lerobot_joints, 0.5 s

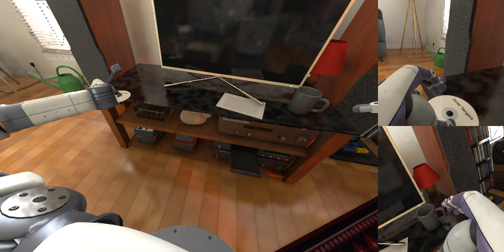R joints 58 59 -18 136 -130 89 -70, 512 -239 641, 62 59 -51, 73 -67 12, 96, tips 15 -12 123, 21 106 124, 4 106 125, -13 107 122, -28 104 102. L joints 47 95 -50 121 19 -82 138, 506 583 488, 71 27 -65, 5 -94 -33, 49, tips 15 -15 125, 24 -79 125, 7 -79 125, -10 -40 66, -22 -39 60. Torso joints 76. Base. Head 24 43. Camera 126 33 793, 67 29 -68, 40 -92 0
{"right_j1.pos": 58.1, "right_j2.pos": 59.4, "right_j3.pos": -17.8, "right_j4.pos": 136.0, "right_j5.pos": -129.8, "right_j6.pos": 89.1, "right_j7.pos": -70.0, "right_grip.pos": 100, "right_thumb_x.pos": 14.9, "right_thumb_y.pos": -12.0, "right_thumb_z.pos": 123.1, "right_index_x.pos": 21.1, "right_index_y.pos": 105.6, "right_index_z.pos": 124.2, "right_middle_x.pos": 3.9, "right_middle_y.pos": 106.3, "right_middle_z.pos": 125.3, "right_ring_x.pos": -12.6, "right_ring_y.pos": 106.7, "right_ring_z.pos": 121.6, "right_little_x.pos": -28.2, "right_little_y.pos": 104.4, "right_little_z.pos": 102.2, "left_j1.pos": 46.5, "left_j2.pos": 94.8, "left_j3.pos": -49.9, "left_j4.pos": 121.0, "left_j5.pos": 19.4, "left_j6.pos": -81.6, "left_j7.pos": 138.1, "left_grip.pos": 52, "left_thumb_x.pos": 14.6, "left_thumb_y.pos": -14.7, "left_thumb_z.pos": 124.5, "left_index_x.pos": 23.6, "left_index_y.pos": -79.4, "left_index_z.pos": 125.2, "left_middle_x.pos": 6.5, "left_middle_y.pos": -78.9, "left_middle_z.pos": 125.3, "left_ring_x.pos": -9.9, "left_ring_y.pos": -40.0, "left_ring_z.pos": 66.3, "left_little_x.pos": -21.6, "left_little_y.pos": -39.2, "left_little_z.pos": 60.0, "t1.pos": 76.3, "forward.pos": 0.0, "left.pos": 0.0, "turn_left.pos": 0.0, "pan.pos": 23.5, "tilt.pos": 43.0}

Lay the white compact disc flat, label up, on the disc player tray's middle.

{"right_j1.pos": 58.1, "right_j2.pos": 59.4, "right_j3.pos": -17.8, "right_j4.pos": 136.0, "right_j5.pos": -129.8, "right_j6.pos": 89.1, "right_j7.pos": -70.0, "right_grip.pos": 100, "right_thumb_x.pos": 14.9, "right_thumb_y.pos": -12.0, "right_thumb_z.pos": 123.1, "right_index_x.pos": 21.1, "right_index_y.pos": 105.6, "right_index_z.pos": 124.3, "right_middle_x.pos": 3.9, "right_middle_y.pos": 106.3, "right_middle_z.pos": 125.3, "right_ring_x.pos": -12.6, "right_ring_y.pos": 106.7, "right_ring_z.pos": 121.6, "right_little_x.pos": -28.2, "right_little_y.pos": 104.3, "right_little_z.pos": 102.2, "left_j1.pos": 38.0, "left_j2.pos": 98.3, "left_j3.pos": -57.9, "left_j4.pos": 130.8, "left_j5.pos": -7.7, "left_j6.pos": -89.7, "left_j7.pos": 143.5, "left_grip.pos": 51, "left_thumb_x.pos": 14.8, "left_thumb_y.pos": -14.6, "left_thumb_z.pos": 124.5, "left_index_x.pos": 23.6, "left_index_y.pos": -79.8, "left_index_z.pos": 125.1, "left_middle_x.pos": 6.6, "left_middle_y.pos": -78.9, "left_middle_z.pos": 125.3, "left_ring_x.pos": -9.5, "left_ring_y.pos": -39.9, "left_ring_z.pos": 65.6, "left_little_x.pos": -21.4, "left_little_y.pos": -39.3, "left_little_z.pos": 60.1, "t1.pos": 76.3, "forward.pos": -0.1, "left.pos": 0.0, "turn_left.pos": 0.0, "pan.pos": 23.4, "tilt.pos": 43.0}
